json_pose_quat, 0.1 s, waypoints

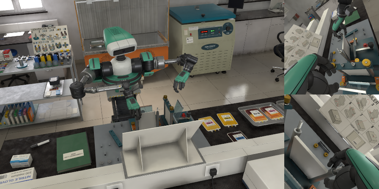R 477 29 179, 5 -1 -100, 96 26 5, 28, tips 15 26 125, 24 69 126, 6 68 125, -10 40 66, -21 40 59. L 428 343 315, 0 0 -100, -50 86 0, 24, tips 15 -27 124, 23 -66 126, 7 -67 125, -10 -40 66, -22 -39 59. Base. Camera 1816 -171 1187, -84 15 -52, 21 98 -4
{"right": {"position": [0.477, 0.029, 0.179], "rotation": [0.023, 0.607, 0.794, 0.014], "gripper": 0.028, "thumb": [0.015, 0.026, 0.125], "index": [0.024, 0.069, 0.126], "middle": [0.006, 0.068, 0.125], "ring": [-0.010, 0.040, 0.066], "little": [-0.021, 0.040, 0.059]}, "left": {"position": [0.428, 0.343, 0.315], "rotation": [0.001, -0.261, 0.965, 0.001], "gripper": 0.024, "thumb": [0.015, -0.027, 0.124], "index": [0.023, -0.066, 0.126], "middle": [0.007, -0.067, 0.125], "ring": [-0.010, -0.040, 0.066], "little": [-0.022, -0.039, 0.059]}, "base": [0.000, 0.000, 0.000]}

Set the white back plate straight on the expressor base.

{"right": {"position": [0.477, 0.031, 0.205], "rotation": [0.028, 0.608, 0.794, 0.020], "gripper": 0.023, "thumb": [0.015, 0.030, 0.124], "index": [0.024, 0.066, 0.125], "middle": [0.006, 0.066, 0.125], "ring": [-0.010, 0.041, 0.066]}, "left": {"position": [0.428, 0.342, 0.314], "rotation": [0.003, -0.262, 0.965, -0.001], "thumb": [0.014, -0.027, 0.124], "middle": [0.007, -0.066, 0.125], "little": [-0.021, -0.039, 0.059]}}
